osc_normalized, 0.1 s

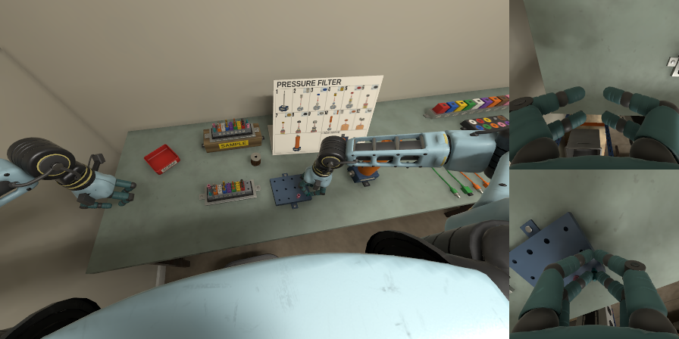R 351 -269 42, -1 0 -100, -50 -86 0, 0, tips 19 -7 130, 19 7 130, -19 10 131, -19 -9 131. L 382 350 137, 0 0 -100, 0 -100 0, 20, tips 19 18 109, 19 -18 109, -19 -18 109, -19 18 109. Base. Head -11 58. Camera 120 -13 624, 52 -10 -85, -19 -98 0

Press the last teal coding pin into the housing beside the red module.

[-0.001, 0.026, 0.063, -0.001, -0.001, -0.028, 1.00, 0.000, 0.000, 0.000, 0.000, 0.000, 0.000, 0.000, 0.000, 0.000, 0.000, 0.000, 0.000, 0.000, 0.000, 0.000, 0.000, 0.000, 0.000, 0.65, 0.000, 0.000, 0.000, 0.000, 0.000, 0.000, 0.000, 0.000, 0.000, 0.000, 0.000, 0.000, 0.000, 0.000, 0.000, 0.000, 0.000]
